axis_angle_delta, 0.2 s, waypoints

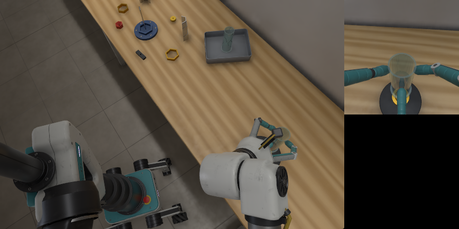R 600 -68 231, 68 24 -70, -1 -94 -34, 40, tips 0 -28 199, 24 15 199, -19 11 197. Base. Camera 338 -185 881, 1 40 -92, 96 -28 -11

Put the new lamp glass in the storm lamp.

position: 0.0 0.0 0.0; rotation: -0.07 -0.91 0.42 0.1; gripper: 2.5; thumb: 0.0 0.6 -0.1; index: -0.7 -0.9 -0.3; middle: 0.0 0.1 0.0
base: 0.0 0.0 0.0
